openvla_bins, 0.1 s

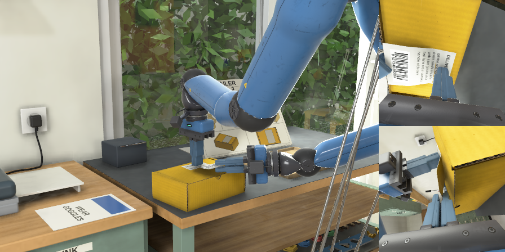R 81 105 1165, -99 6 16, 7 99 11, 7. L 22 98 1245, 3 97 24, -67 -16 73, 0. Base. Camera 1283, -1 -98 -19

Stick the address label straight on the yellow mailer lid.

128 127 128 128 128 128 25 128 128 128 128 128 128 0 128 128 128
